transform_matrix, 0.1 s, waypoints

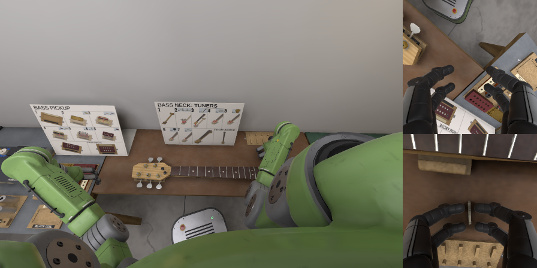R 335 -471 12, 0 0 -100, 18 98 0, 14, tips 18 -15 131, 18 15 130, -18 15 131, -18 -15 131. L 386 410 139, 0 0 -100, -39 92 0, 55, tips 19 36 147, 18 -36 147, -18 -36 147, -18 35 147. Base. Head -16 57. Camera 99 -20 786, 52 -15 -84, -28 -96 0
right matrix: -0.984 0.176 0.002 0.335 0.176 0.984 0.002 -0.471 -0.001 0.003 -1.000 0.012; gripper: 0.014; thumb: 0.018 -0.015 0.131; index: 0.018 0.015 0.130; middle: -0.018 0.015 0.131; ring: -0.018 -0.015 0.131
left matrix: -0.921 -0.391 -0.001 0.386 -0.391 0.921 -0.004 0.410 0.003 -0.003 -1.000 0.139; gripper: 0.055; thumb: 0.019 0.036 0.147; index: 0.018 -0.036 0.147; middle: -0.018 -0.036 0.147; ring: -0.018 0.035 0.147
base: 0.000 0.000 0.000
head: -0.279 0.995

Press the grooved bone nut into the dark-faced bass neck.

right matrix: -0.987 0.163 -0.005 0.336 0.163 0.987 0.003 -0.471 0.005 0.003 -1.000 0.007; gripper: 0.013; thumb: 0.018 -0.015 0.130; index: 0.018 0.015 0.131
left index: 0.018 -0.035 0.146; middle: -0.018 -0.035 0.146; ring: -0.018 0.035 0.146
base: 0.000 0.000 -0.001
